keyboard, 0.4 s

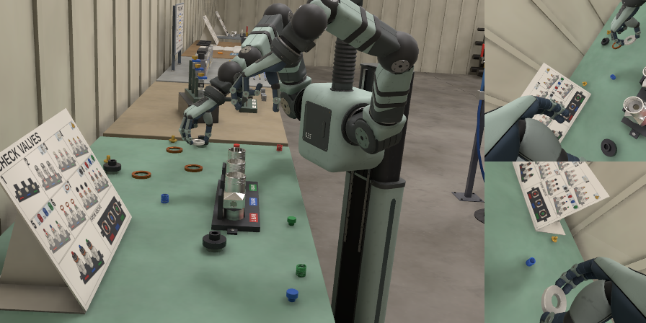R -103 399 1495, -2 100 0, -88 -2 -47, 34, tips 13 11 104, 20 57 105, 5 59 105, -8 35 51. L 44 232 1177, 1 100 0, 98 -1 -18, 66, tips 13 0 105, 20 -79 106, 5 -78 106, -8 -34 55. Base. Camera 547, 2 29 96, 100 -5 0

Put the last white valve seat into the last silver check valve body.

R> d89 r29 w11 l1 x14 L> x1
